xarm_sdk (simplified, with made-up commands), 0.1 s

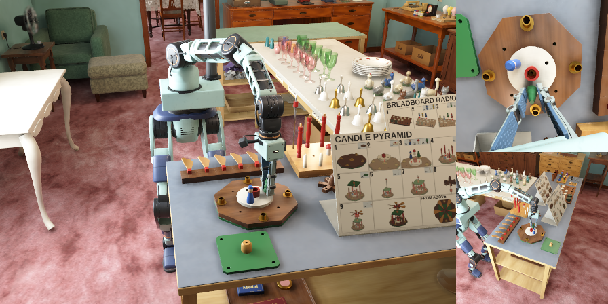R 672 213 67, 0 0 -100, -98 -18 0, 26. Base. Camera 1815 -101 794, -88 14 -45, 17 99 -2
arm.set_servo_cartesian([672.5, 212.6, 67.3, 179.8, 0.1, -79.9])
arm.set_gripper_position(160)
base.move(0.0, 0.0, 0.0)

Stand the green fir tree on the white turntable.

arm.set_servo_cartesian([671.7, 213.1, 63.3, 179.8, 0.1, -79.9])
arm.set_gripper_position(105)
base.move(0.0, -0.2, 0.0)
